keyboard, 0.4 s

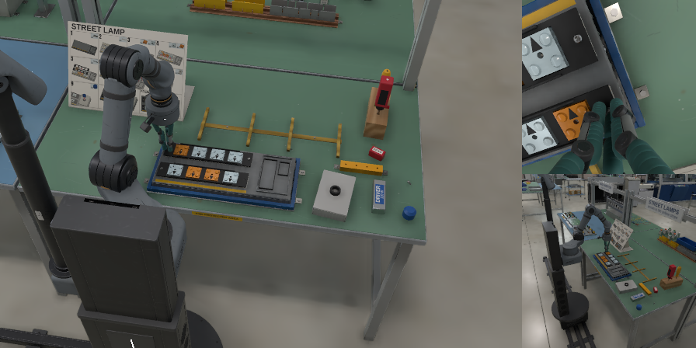R -256 1386 1300, 1 100 -1, -98 1 -22, 8. Base. Camera 1453, 3 76 65, 100 -3 0

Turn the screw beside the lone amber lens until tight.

> i1 e50 x8
